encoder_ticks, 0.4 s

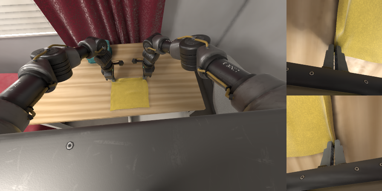R joints 66 -2 -105 37 -58 5 41, 573 -56 876, -5 17 -98, 100 0 -5, 5. L joints 64 7 -95 41 -66 -6 33, 575 156 873, -5 -5 -100, -100 0 5, 5. Torso joints 943. Base. Camera 110 -6 1616, 40 -4 -91, -9 -100 0
2796,2026,857,2465,1386,2110,2517,5,2777,2133,962,2513,1300,1978,2421,5,943,0,0,2048

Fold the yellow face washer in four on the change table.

2804,2041,869,2501,1375,2094,2529,7,2783,2145,971,2545,1287,1967,2436,6,944,0,0,2048
